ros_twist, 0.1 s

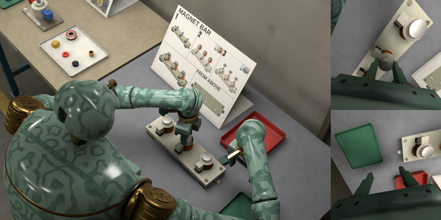R 433 -301 139, 1 0 -100, 15 99 0, 72. L 454 -61 92, 0 0 -100, 97 25 0, 37. Base. Camera -321 -590 1448, 48 39 -79, 62 -78 0

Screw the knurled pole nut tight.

right_twist: {linear: {x: 0.000, y: 0.000, z: 0.000}, angular: {x: 0.00, y: 0.00, z: 0.00}}
right_gripper: {position: 0.072}
left_twist: {linear: {x: -0.003, y: -0.003, z: -0.005}, angular: {x: 0.00, y: 0.01, z: 0.14}}
left_gripper: {position: 0.048}
cmd_vel: {linear: {x: 0.000, y: 0.000}, angular: {z: 0.00}}
